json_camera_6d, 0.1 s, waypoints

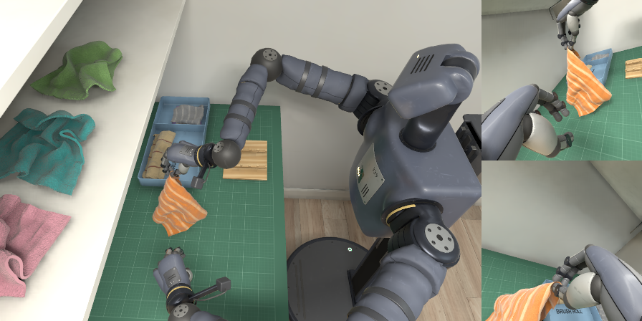R -200 34 991, -37 50 78, -83 -56 -3, 0, tips 17 42 123, 23 56 125, 7 54 125, -10 43 56, -22 42 51. L -152 274 903, 1 20 98, 54 82 -18, 24, tips 14 -27 124, 24 -66 125, 7 -66 125, -10 -40 66, -22 -40 59. Base. Camera 1840, 0 -63 -78
{"right": {"position": [-0.200, 0.034, 0.991], "rotation": [-0.419, 0.662, -0.621, -0.830, -0.557, -0.034], "gripper": 0.000, "thumb": [0.017, 0.042, 0.123], "index": [0.023, 0.056, 0.125], "middle": [0.007, 0.054, 0.125], "ring": [-0.010, 0.043, 0.056], "little": [-0.022, 0.042, 0.051]}, "left": {"position": [-0.152, 0.274, 0.903], "rotation": [0.842, -0.530, 0.098, 0.539, 0.824, -0.178], "gripper": 0.024, "thumb": [0.014, -0.027, 0.124], "index": [0.024, -0.066, 0.125], "middle": [0.007, -0.066, 0.125], "ring": [-0.010, -0.040, 0.066], "little": [-0.022, -0.040, 0.059]}, "base": [0.000, 0.000, 0.000]}

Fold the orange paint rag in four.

{"right": {"position": [-0.203, 0.042, 0.984], "rotation": [-0.436, 0.654, -0.618, -0.821, -0.570, -0.025], "gripper": 0.000, "thumb": [0.016, 0.050, 0.120], "index": [0.022, 0.051, 0.123], "middle": [0.006, 0.050, 0.123], "ring": [-0.010, 0.043, 0.056], "little": [-0.021, 0.042, 0.051]}, "left": {"position": [-0.150, 0.282, 0.896], "rotation": [0.834, -0.541, 0.107, 0.551, 0.816, -0.173], "gripper": 0.024, "thumb": [0.015, -0.028, 0.124], "index": [0.024, -0.067, 0.125], "middle": [0.007, -0.066, 0.125], "ring": [-0.010, -0.040, 0.066], "little": [-0.021, -0.040, 0.058]}, "base": [-0.001, 0.000, -0.013]}
